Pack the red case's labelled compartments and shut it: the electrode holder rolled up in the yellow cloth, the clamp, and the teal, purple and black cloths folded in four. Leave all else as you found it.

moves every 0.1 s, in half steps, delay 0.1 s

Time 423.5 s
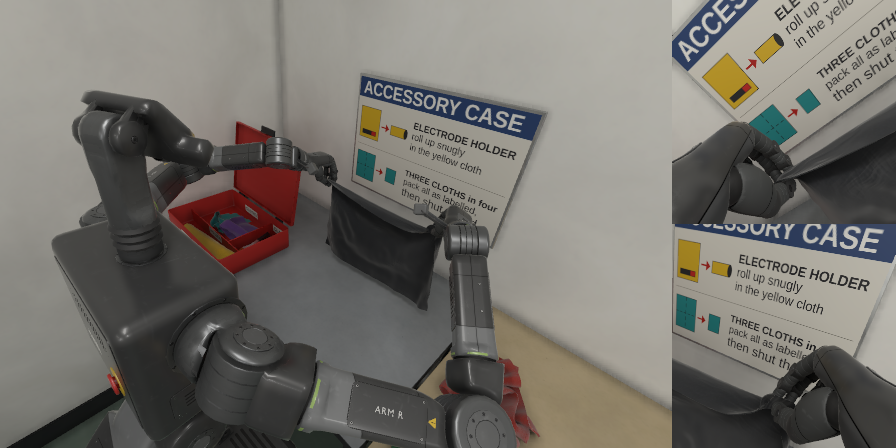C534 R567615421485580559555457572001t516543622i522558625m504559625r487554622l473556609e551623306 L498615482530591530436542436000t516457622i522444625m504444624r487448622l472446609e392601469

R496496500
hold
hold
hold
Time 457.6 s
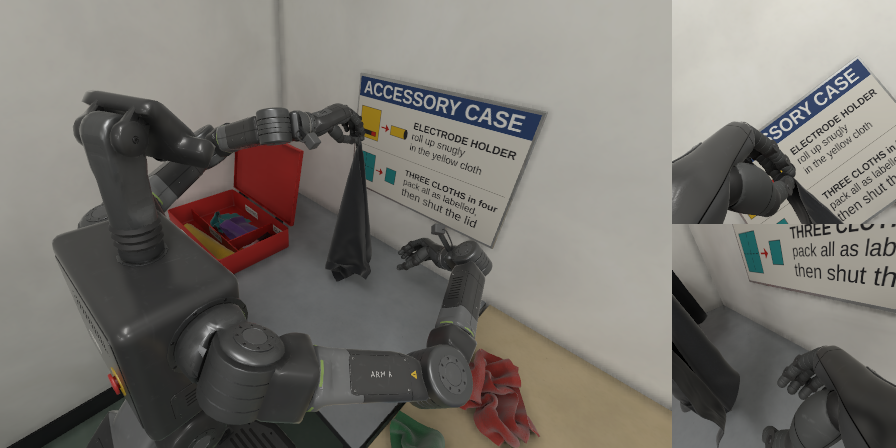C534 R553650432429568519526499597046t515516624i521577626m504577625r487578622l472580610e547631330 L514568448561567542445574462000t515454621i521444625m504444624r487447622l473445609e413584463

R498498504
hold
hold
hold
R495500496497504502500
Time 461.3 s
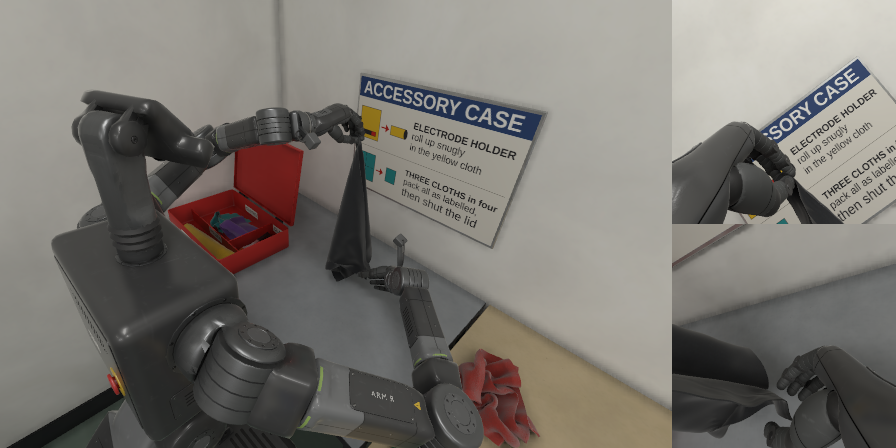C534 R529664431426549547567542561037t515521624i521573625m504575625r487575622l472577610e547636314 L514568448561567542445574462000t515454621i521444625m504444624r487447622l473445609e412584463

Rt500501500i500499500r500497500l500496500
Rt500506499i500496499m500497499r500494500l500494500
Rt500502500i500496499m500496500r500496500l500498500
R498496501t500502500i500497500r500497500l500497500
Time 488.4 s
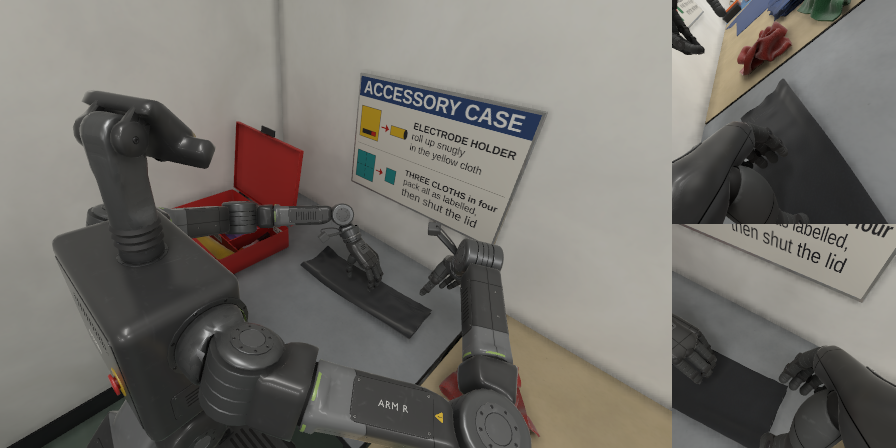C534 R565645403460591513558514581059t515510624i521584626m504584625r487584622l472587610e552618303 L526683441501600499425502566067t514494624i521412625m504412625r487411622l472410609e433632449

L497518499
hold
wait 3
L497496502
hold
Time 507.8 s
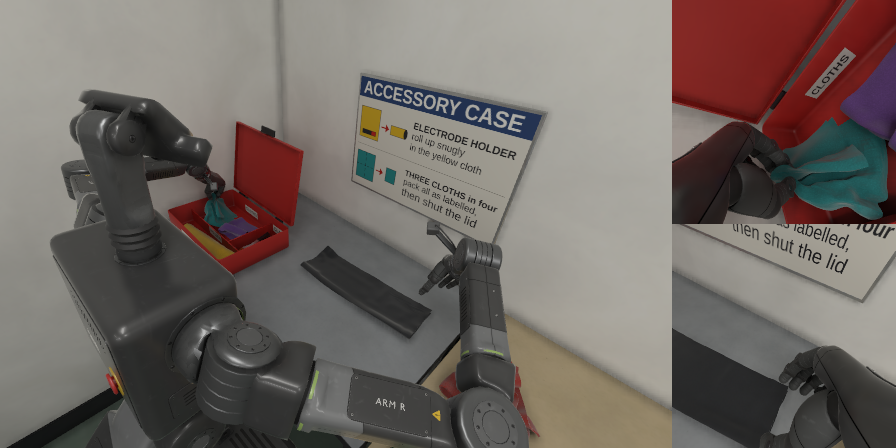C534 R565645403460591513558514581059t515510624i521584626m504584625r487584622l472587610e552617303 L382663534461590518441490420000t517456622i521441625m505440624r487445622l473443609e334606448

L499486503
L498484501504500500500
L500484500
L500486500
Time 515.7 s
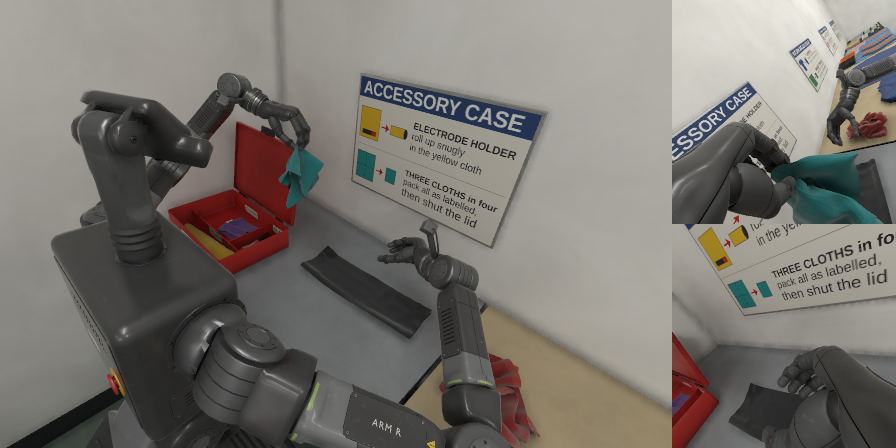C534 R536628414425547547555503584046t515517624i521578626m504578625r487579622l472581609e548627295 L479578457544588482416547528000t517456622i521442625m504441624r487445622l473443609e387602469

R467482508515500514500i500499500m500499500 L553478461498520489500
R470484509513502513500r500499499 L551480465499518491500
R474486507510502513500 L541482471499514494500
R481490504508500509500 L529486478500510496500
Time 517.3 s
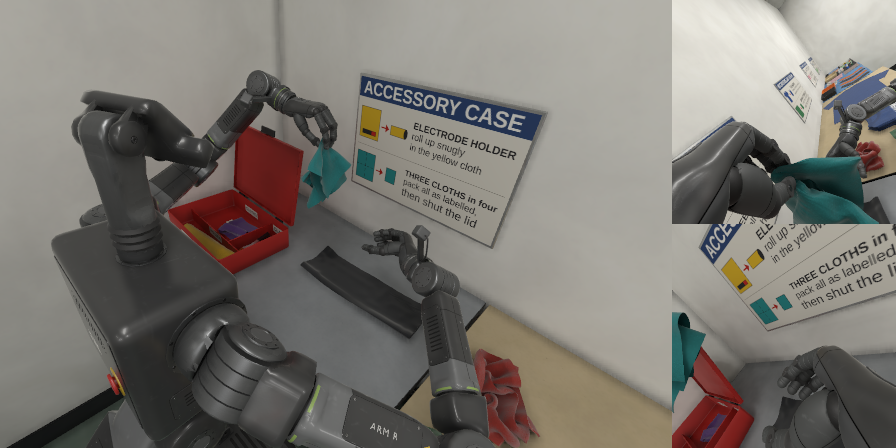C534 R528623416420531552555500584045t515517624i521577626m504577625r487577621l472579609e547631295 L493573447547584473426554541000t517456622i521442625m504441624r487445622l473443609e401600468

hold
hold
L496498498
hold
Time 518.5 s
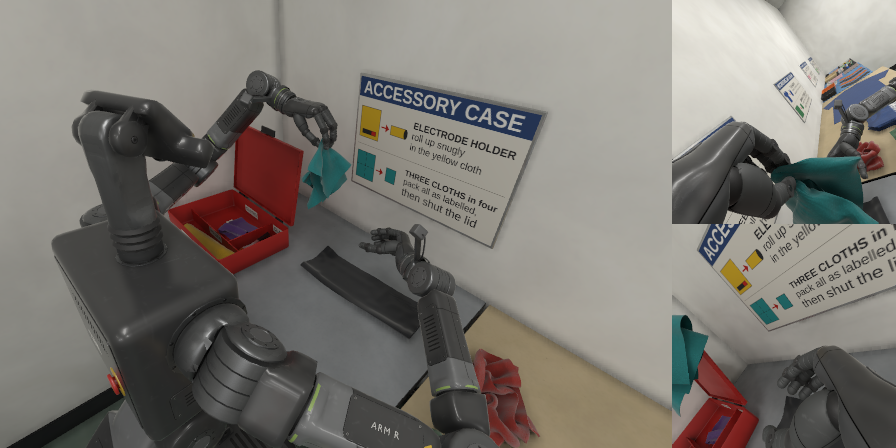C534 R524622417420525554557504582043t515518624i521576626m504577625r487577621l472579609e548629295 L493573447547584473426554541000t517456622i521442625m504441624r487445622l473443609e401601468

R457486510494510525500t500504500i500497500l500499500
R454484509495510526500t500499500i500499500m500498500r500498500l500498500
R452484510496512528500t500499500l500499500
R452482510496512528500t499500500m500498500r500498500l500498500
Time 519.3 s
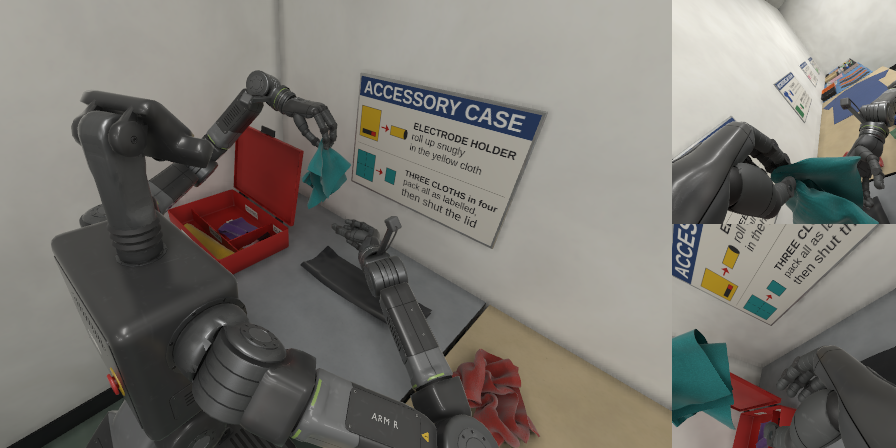C534 R506615422425499566562533571036t515521625i521572626m504573625r487573621l472575609e547634302 L493573447547584473426554541000t517456622i521442625m504441624r487445622l473443609e401601468

R452482510496512528500t500504499i500497499
R453482512495510526500t500499500i500500499m500499500
R453484523497508518500t500499500i500501500e482534562
R453486535
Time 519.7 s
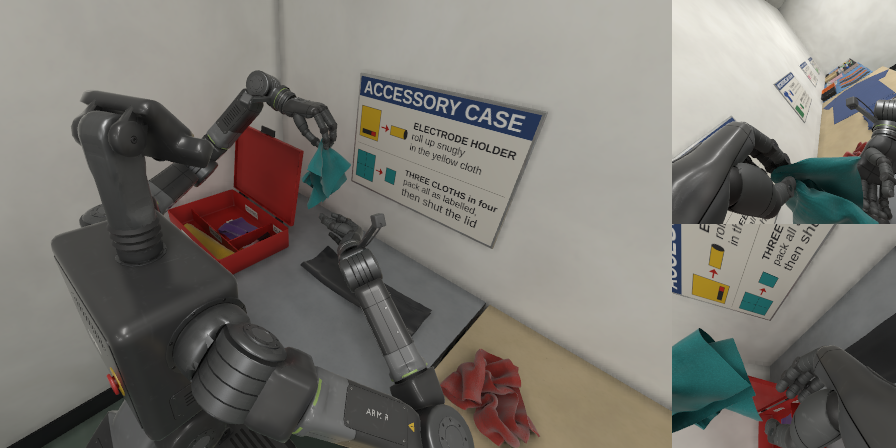C534 R498612425431489571560546565033t515523624i521571625m504571625r487572621l472574609e544642310 L493573447547584473426554541000t517456622i521442625m504441624r487445622l473443609e401601468

R457486540
R462488537
R468490529
R476492522
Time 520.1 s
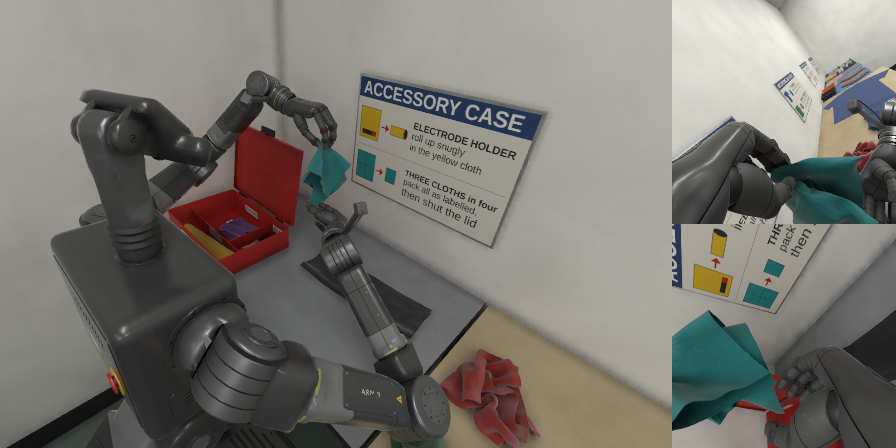C534 R489609434432488572560547565034t515522624i521572625m504571625r487572621l472574609e539647327 L493573447547584473426554541000t517456622i521442625m504441624r487445622l473443609e401600468

R487494510
hold
hold
hold
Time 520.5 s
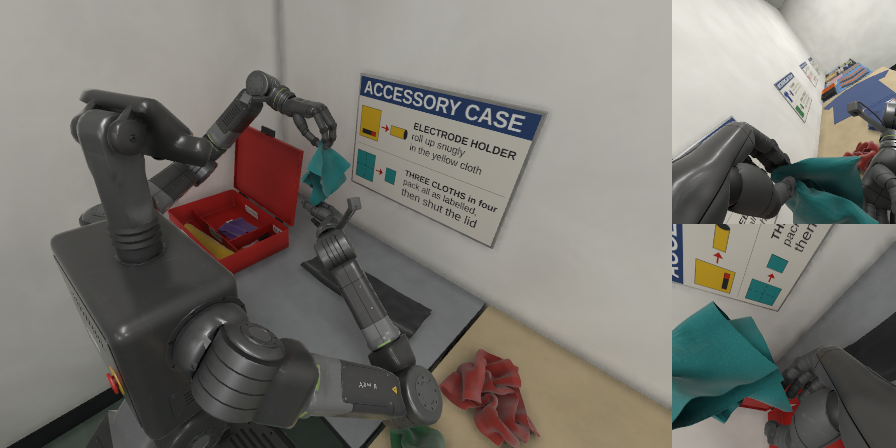C534 R487609435432488572560547565034t515522624i521572625m504571625r487572621l472574609e538647330 L493573447547584473426554541000t517456622i521442625m504441624r487445622l473443609e401600468

hold
hold
R500498496
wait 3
Rt500501500r500497500l500497500
Rt500506499i500497500m500499500
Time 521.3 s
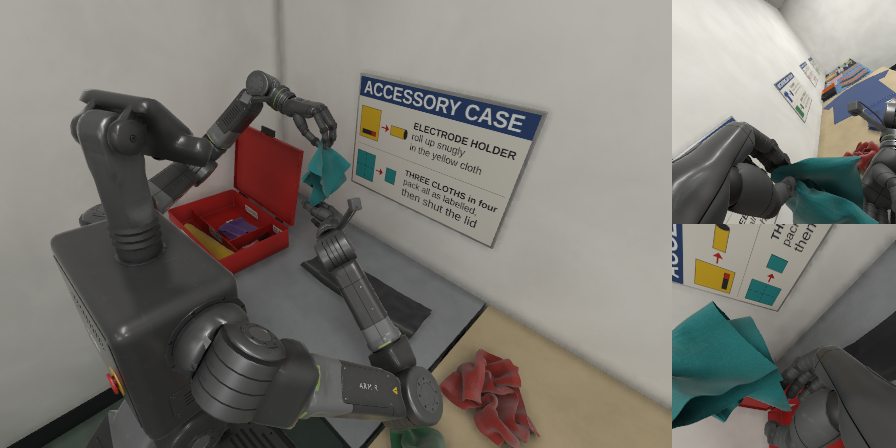C534 R487609435432488572560547565034t515522624i521572625m504571625r487572621l472574609e539647330 L493573447547584473426554541000t517456622i521442625m504441624r487445622l473443609e401600468

Rt500502500i500498500m500498500r500499500
Rt500503500i500498500m500499500r500499500
Rt501510498i500495499m500497499
Rt500502500i500498500m500499500
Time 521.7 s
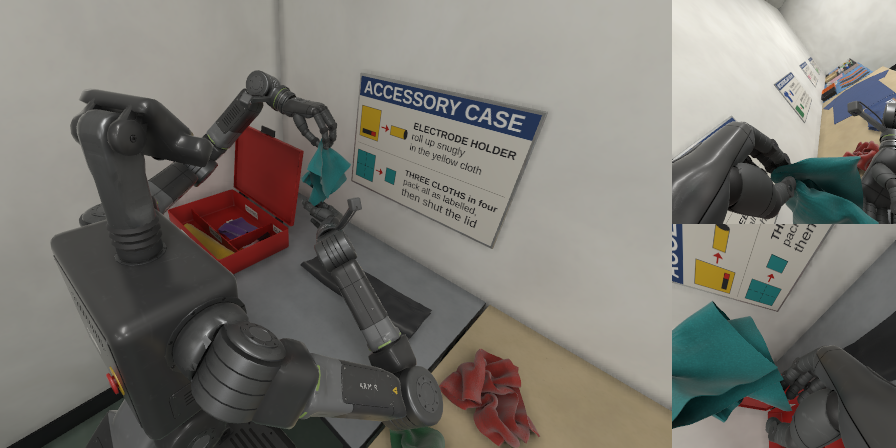C534 R487609435432488572560547565029t515526624i521570625m504570625r487570621l472571609e539647330 L493573447547584473426554541000t517456622i521442625m504441624r487445622l473443609e401600468

Rt500506499i500496500m500497500r500497500l500497500
Rt499497501i500499500
Rt500504500i500497500m500499500
Rt500497501i500500501m500499500
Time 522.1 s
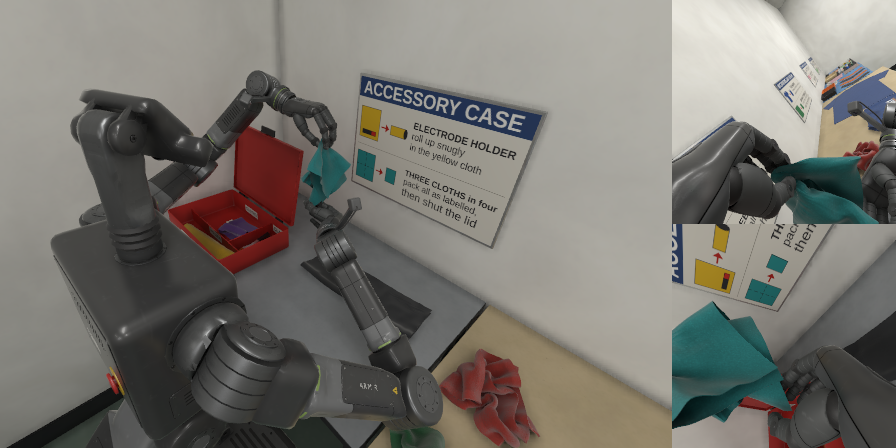C534 R487609435432488572560547565019t515532624i521565625m504567625r487567621l472568609e539647330 L493573447547584473426554541000t517456622i521442625m504441624r487445622l473443609e401600468

Rt500499500i500501500r500496500l500497500
Rt500505499i500496499m500497500
Rt500501500i500497499m500496500
Rt500505499i500496499m500499500
Rt500497501i500500501m500499500
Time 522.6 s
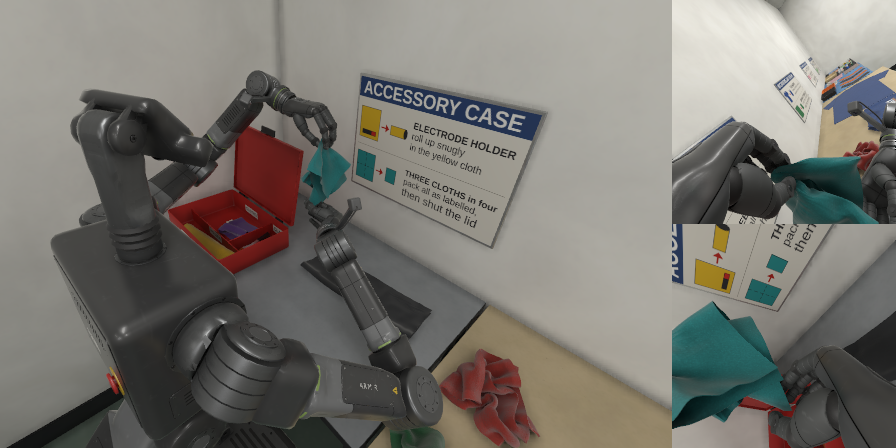C534 R487609435432488572560547565015t515533624i521562625m504564625r487563621l472565609e539647330 L493573447547584473426554541000t517456622i521442625m504441624r487445622l473443609e401600468

Rt500503500i500499500m500499500r500496501l501496500
Rt500498501i500501501r500499501l501498500
Rt500501500i500499500r500496500l500496500
Rt501507498i500495499m500498499r500496500l500497500
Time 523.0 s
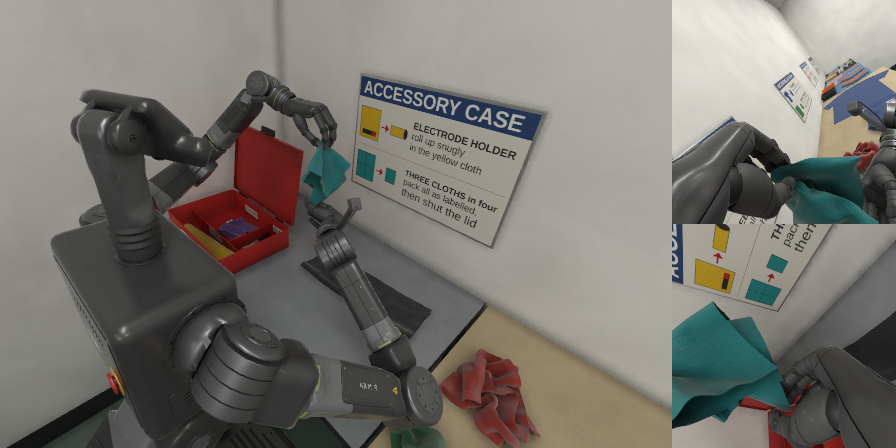C534 R487609435432488572560547565014t515533624i521562625m504563625r487561622l473562609e539647330 L493573447547584473426554541000t517456622i521442625m504441624r487445622l473443609e401600468

Rt500501500i500499500m500501500r500499500l500499500
Rt500506498i500497499m500498500r500498500l500498500
Rt499496502i500501501m500499501r500502500l500502500
Rt499500501i500497500m500496500r500499500l500499500
Rt500498501i500501500m500500501r500498500l500498500
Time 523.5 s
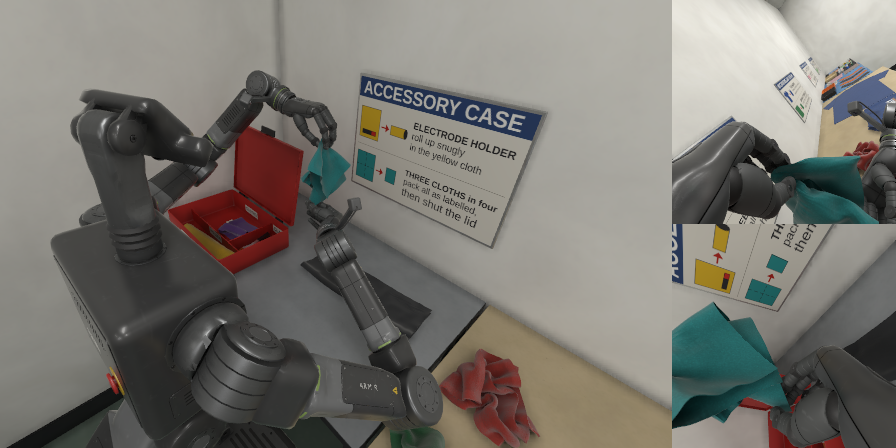C534 R487609435432488572560547565007t515538623i521559625m504561625r487558622l472560609e539647330 L493573447547584473426554541000t517456622i521442625m504441624r487445622l473443609e401600468

Rt501509497i500495498m500497499r500495500l500495500
Rt500501500i500499500m500498500r500500499l501500500
Rt500502501i500498501m500495500r500496500l500496500
Ri500499501m500496500r500495500l500495500
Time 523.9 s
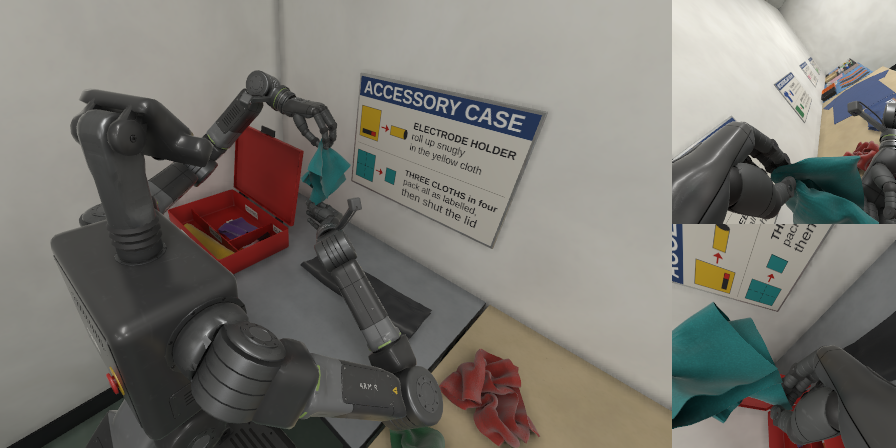C534 R487609435432488572560547565002t516540623i521556624m504558625r487555622l472558609e539647330 L493573447547584473426554541000t517456622i521442625m504441624r487445622l473443609e401600468

Rt500503500i500496500m500495500r500495500l500495500
Rt500505500i500495500m500495500r500494500l500495500
Rt500505500i500495500m500495500l500495500
Rt500506500i500494500m500495500
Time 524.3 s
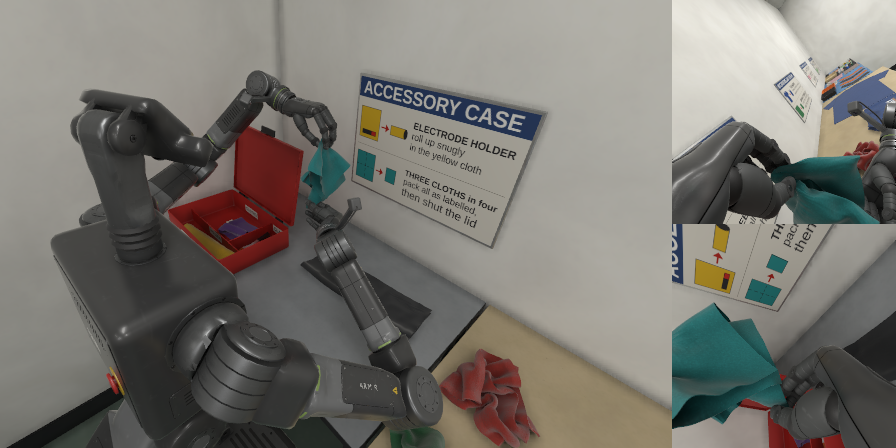C534 R487609435432488572560547565000t515540625i521554626m504552626r487549622l472552609e539647330 L493573447547584473426554541000t517456622i521442625m504441624r487445622l473443609e401600468

Rt500507499i500493498m500494499
Rt500508497i500494498m500497498
Rt501517494i499491497m501495497
Rt502527490i498487494m501492496
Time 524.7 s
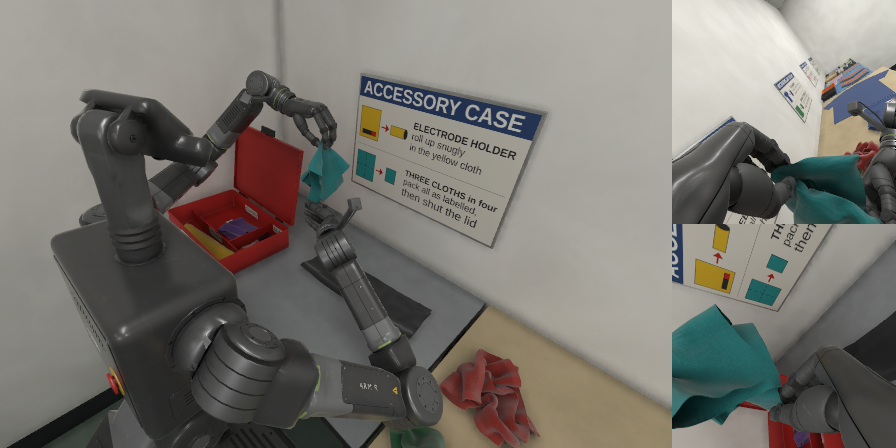C534 R487609435432488572560547565000t515539626i522551626m504550626r487547622l472549609e539647330 L493573447547584473426554541000t517456622i521442625m504441624r487445622l473443609e401600468

Rt503529490i498486495m501491497
hold
hold
Rt502525490
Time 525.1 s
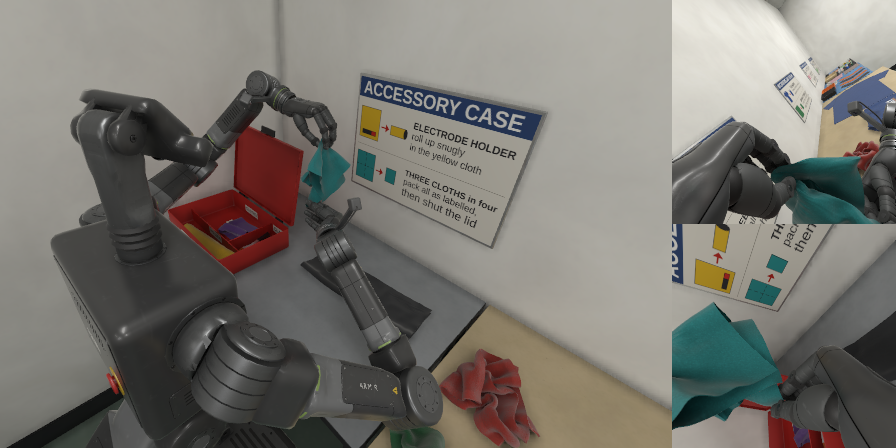C534 R487609435432488572560547565000t515543626i521553626m504549627r487547622l472549609e539647330 L493573447547584473426554541000t517456622i521442625m504441624r487445622l473443609e401600468

hold
hold
hold
hold
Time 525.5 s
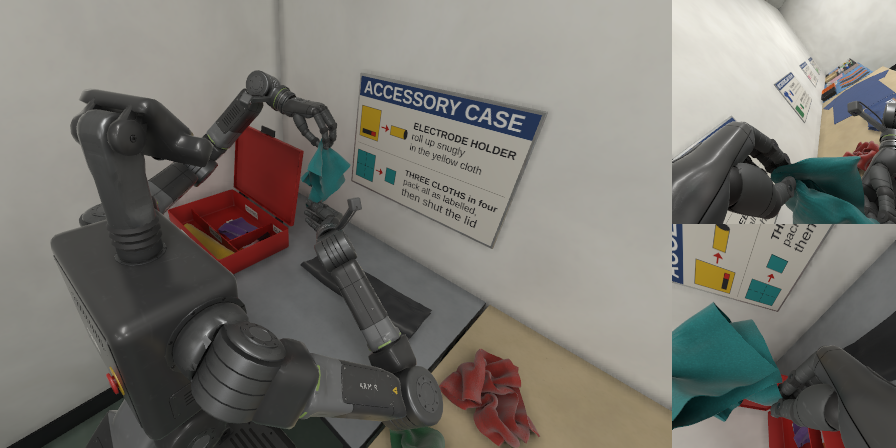C534 R487609435432488572560547565000t515543626i521554627m504549627r487547622l472549609e539647330 L493573447547584473426554541000t517456622i521442625m504441624r487445622l473443609e401600468

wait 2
R506494494500498496500 L496500498
R513490490498496489500 L495504499
R520486486497494483500 L492508498
R523484484497492479500 L490512499501500502500
R528482481496490474500 L488514500
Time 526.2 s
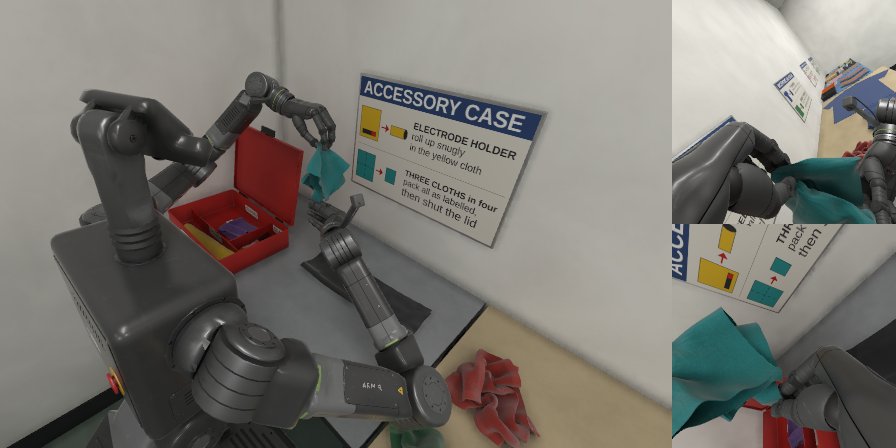C534 R490607433429496570562542566000t515543625i521554627m504549627r487547622l472549609e544640326 L492574447547584473426554541000t517456622i521442625m504441624r487445622l473443609e399602468

R530480480494490471500e535434469 L488516500
R530478480496490470500e532434471 L487516498
R530476480496488470500 L487516498
R530478480494488471500 L491516501503500501500
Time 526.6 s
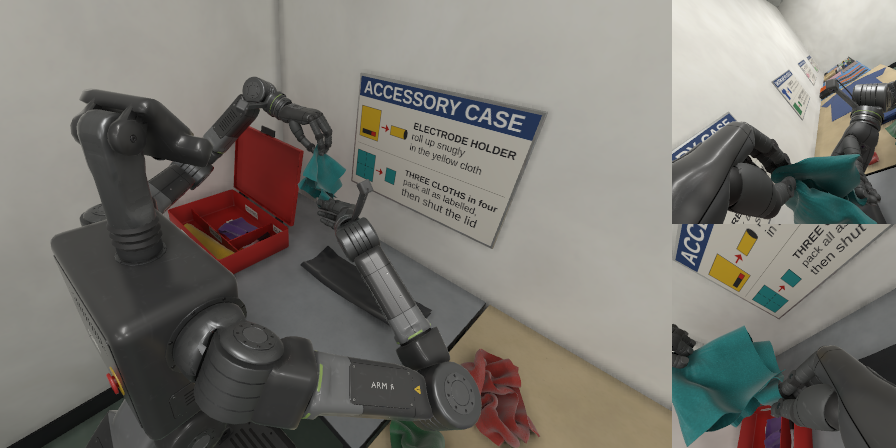C534 R496604429425513564565532569000t515544625i521554627m504549627r487547622l472549609e550627320 L489578448546585474426553541000t517456622i521442625m504441624r487445622l473443609e396605468

R528476481496490470500 L493516500
R525474483497492472500 L493518500502500503500
R523472484499492471500 L495518499501500506500
R521468485499494471500 L496518498503500505500
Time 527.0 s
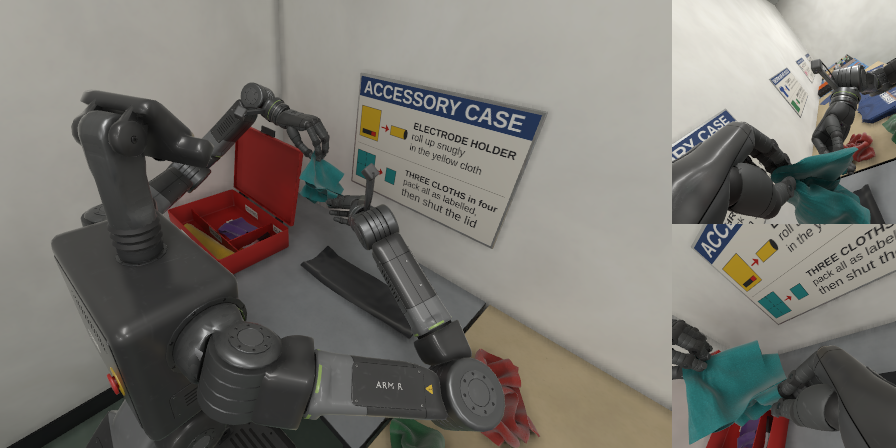C534 R502600426425531558565520573000t515544625i521554627m504549627r487547622l472549609e552618317 L488582448545586475425551542000t517456622i521442625m504441624r487445622l473443609e394606469

R518466487499494471500 L496518498503500505500
R516464488500494469500 L496518498503500505500
R516466488502496468500 L499518498503500505500
R516466488500496469500 L499520498503500505500
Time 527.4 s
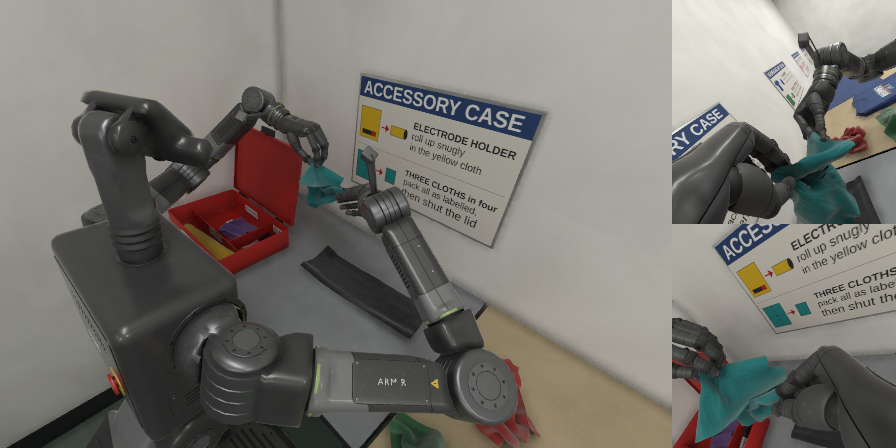C534 R506594423431547555565506576000t515544625i521554627m504549627r487547622l472549609e553611317 L487586448541588477423547543000t517456622i521442625m504441624r487445622l473443609e394607469

R516466488500496469500 L499520498503500505500
R514466489500496469500 L499518498503500505500
R513470490500496472500 L499514498503500505500
R509476492499496479500 L499512498
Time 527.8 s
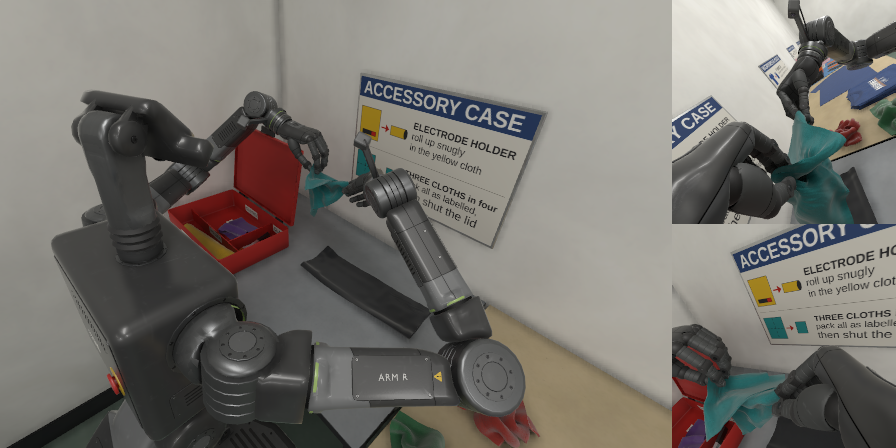C534 R510588421441561553562492578000t515544625i521554627m504549627r487547622l472549609e554605318 L488591448538590479421544544000t517456622i521442625m504441624r487445622l473443609e393608468

R508482493501498486500 L499508498501500502500m500503499
R504488495 L499504498501500502500t500494498i500508498m500502500r500499500l500499500
R501494497500500496500 Lt499505501i500501499m500499501r500495500l500495500
Lt499514503i500495500m500495501r500491500l500493500
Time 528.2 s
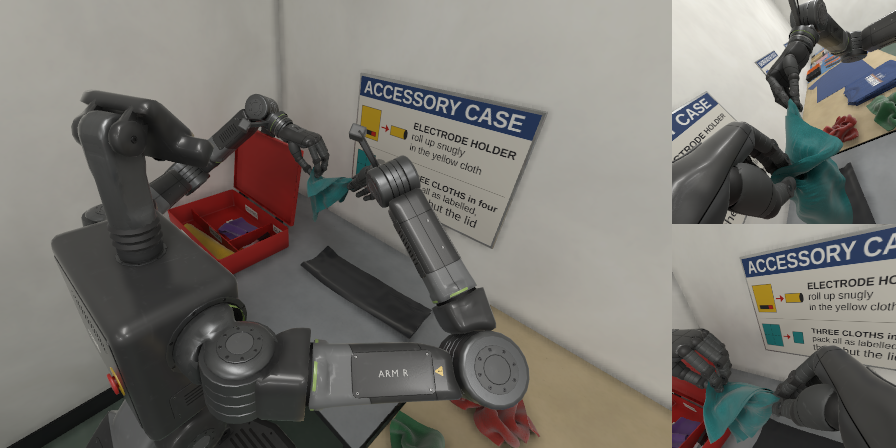C534 R512586420446566553560487579000t515545625i521554627m504549627r487547622l472549609e554603318 L488593448537591479421542544000t516456622i521441625m504441624r487445622l473443609e393609468

Lt499514502i500494500m500494501r500491500l500493500
Lt499511501l500494500
Lt499504500i500498500r500498500
R498498497 Lt500501500
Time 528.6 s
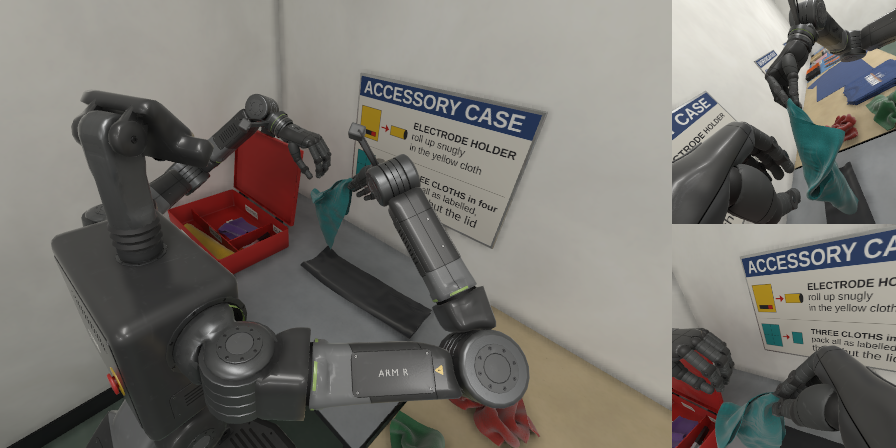C534 R512585420447566552560487579000t515545625i521554627m504549626r487547622l472549609e554603318 L488593448536591480421542544020t515471624i521436625m504436625r487435622l473434609e393609468

hold
hold
hold
hold
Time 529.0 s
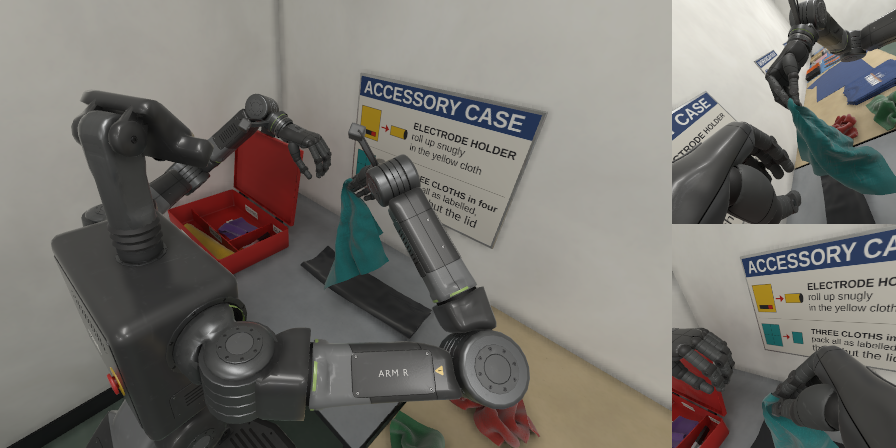C534 R512586420446566552560487579000t515545625i521554627m504549626r487547622l472549609e554603318 L488593448536591480421542544021t515471624i521436625m504435626r487435622l473433609e393609468

hold
R497498499
hold
hold
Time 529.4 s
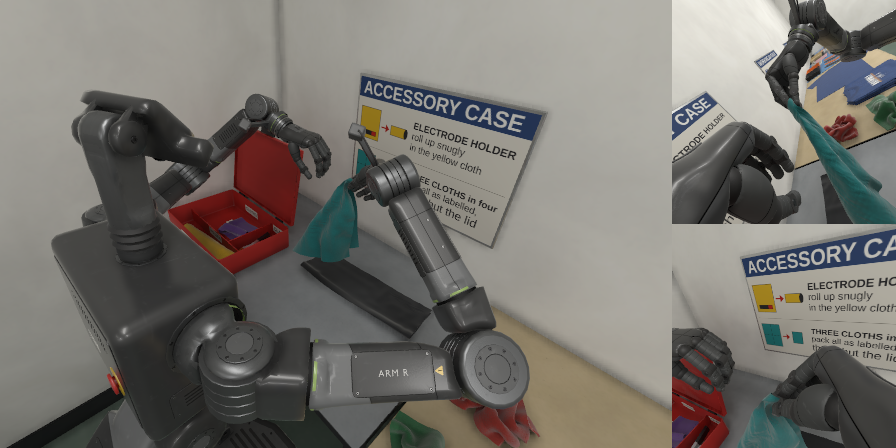C534 R512586420446566552560487579000t515545625i521554627m504549626r487547622l472549609e554603318 L488593448536591480421542544021t515471624i521436625m504435626r487435622l473433609e393609468

hold
Lt500503500i500496500m500496500r500496500l500496500
Lt500504500i500495500m500495500r500495500l500495500
Lt500504500
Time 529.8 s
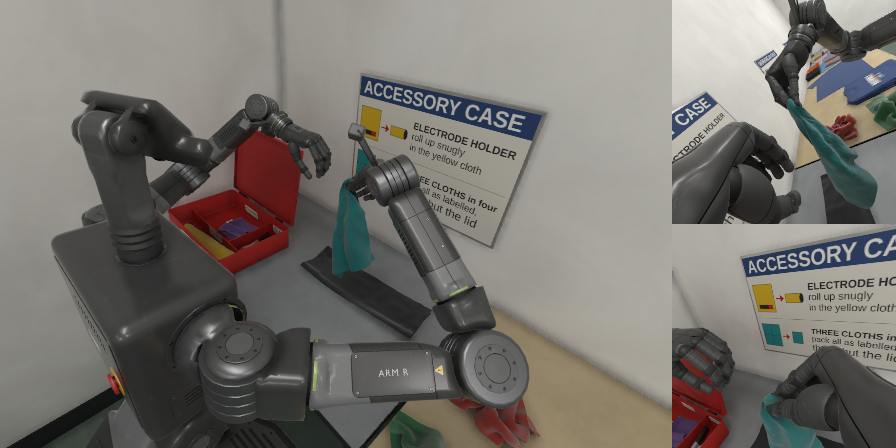C534 R512586420446566552560487579000t515545625i521554627m504549626r487547622l472549609e554603318 L488593448536591480421542544022t515472624i521435625m504434626r487434622l473432609e393609468

hold
Lt500503500i500497500m500498500r500497500l500498500
Lt500505500i500496500m500496500r500496500l500496500
Lt500504500
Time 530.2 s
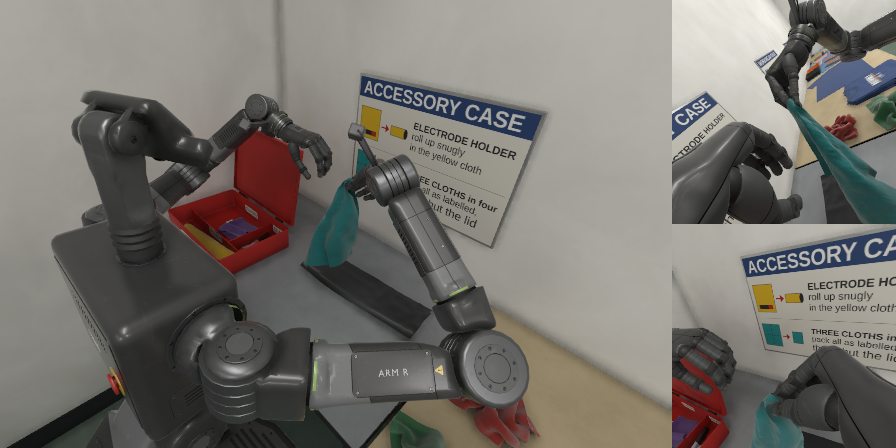C534 R512586420446566552560487579000t515545625i521554627m504549626r487547622l472549609e554603318 L488593448536591480421542544032t515476624i521430625m504430626r487429622l473427609e393609468

hold
Lt500503500i500497500m500497500r500497500l500497500
Lt500504500i500496500m500496500r500496500l500496500
hold
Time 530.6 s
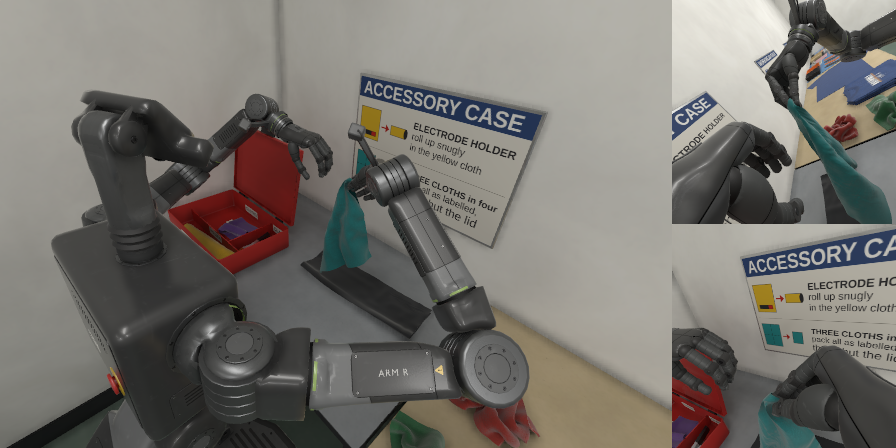C534 R512586420446566552560487579000t515545625i521554627m504549626r487547622l472549609e554603318 L488593448536591480421542544040t515480624i521426625m504425626r487425622l473423609e393609468

hold
L497498499t500502500i500498500m500499500r500498500l500499500
L493500504r500499500l500499500
L487504513t500503500i500497500m500497499r500497500l500497500
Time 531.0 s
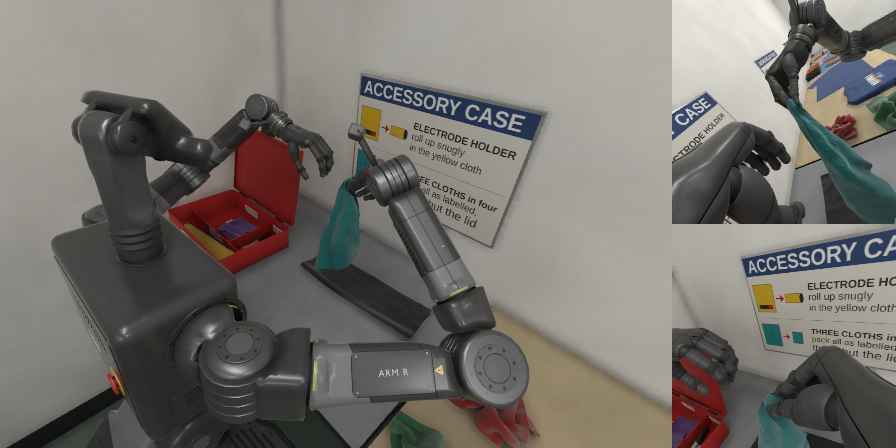C534 R512586420446566552560487579000t515545625i521554627m504549626r487547622l472549609e554603318 L488593448536591480421542544045t515483624i521423625m504423626r487422622l473421609e393609468

L483506522
R501498497 L479508527t501503500i500498500m500497500r500497500l500497500e477502500
R506496487501500497500 L483514526t501503500i500497500m500497500r500497500l500497500
R514496473500502493500 L488520523501500502500t500503500
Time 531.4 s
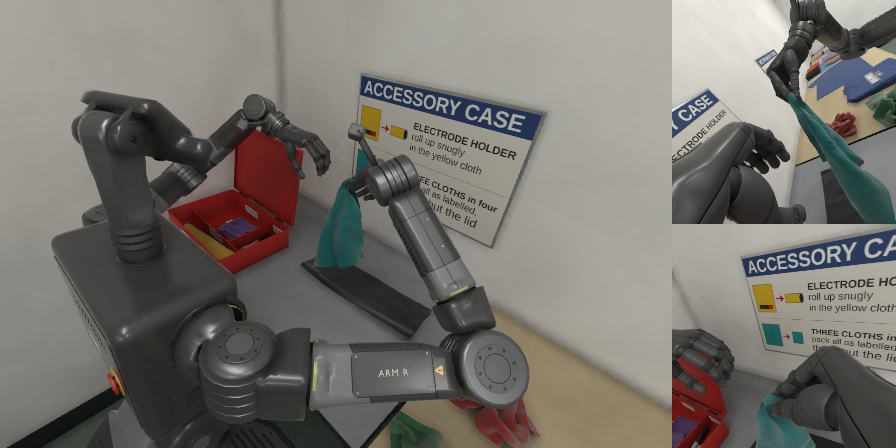C534 R512586420447567552560487579000t515545625i521554627m504549626r487547622l472549609e554603317 L484595453537591480421542544052t515486624i521420625m504419625r487419622l472417609e389610468

R525498457501504486500 L499526514503502505500t500503500i500497500m500498500r500498500l500498500
R536496443500504481500 L507530508504504507500t500503500i500497500m500498500r500498500l500498500
R540496439499504479500 L513538502505504509500r500498500
R540496439498504480500 L516540500505504509500t500502500i500498500m500497500r500497500l500498500
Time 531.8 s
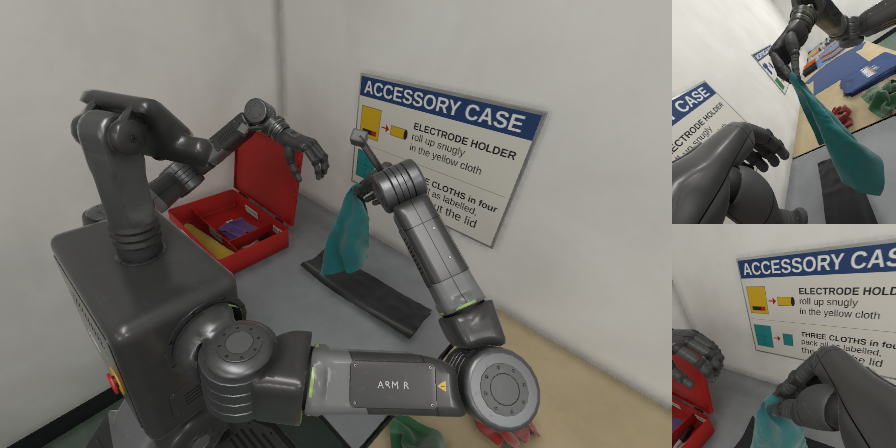C534 R519585411455571554560480577000t515545625i521554627m504549626r487547622l472549609e554602306 L484601457533592481420538547058t515490624i521416625m504417625r487416622l472414609e390611468

R538498440499504482500e490492429 L519540500507504508500t500502500
R538496440500504481500 L519542500507504508500t500503500i500498500m500497500r500497500l500498500
R537498438499504479500 L518542499505504509500t500502500
R537496438498504480500 L518540499505502509500t500502500i500498500m500498500r500498500l500498500
